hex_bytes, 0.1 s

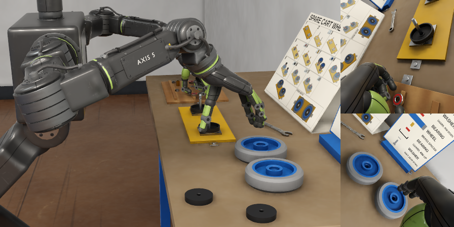R 117 380 1099, 0 100 -1, 94 0 34, 96, tips 15 -12 123, 21 106 124, 4 106 125, -13 107 122, -28 104 102. L 73 502 1731, 1 100 -2, -77 2 64, 17, tips 17 -24 106, 17 -69 108, 6 -43 74, -10 -40 66, -22 -39 60. Base. Camera 508, -1 31 95, 100 2 0

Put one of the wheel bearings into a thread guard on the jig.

8008008008008008000008008008008008008008008008008008008008008008007FE80080B800800800D27800800800800800800800800800800800800800800800800800800
